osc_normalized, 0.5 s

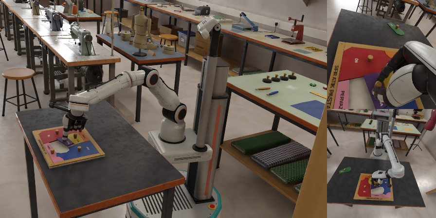R 695 159 852, 26 -7 -96, -22 -97 1, 3, tips 21 49 176, 22 84 178, 9 63 98, -14 58 86, -30 57 78. Base. Camera 754 1751 1711, -31 -86 -40, -95 30 8

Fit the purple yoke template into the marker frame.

[-0.008, -0.006, -0.052, 0.000, 0.000, 0.000, 1.00, 0.000, 0.000, 0.000, 0.000, 0.000, 0.000, 0.000, 0.000, 0.000, 0.000, 0.000, 0.000, 0.000, 0.000, 0.000, 0.000, 0.000, 0.000]
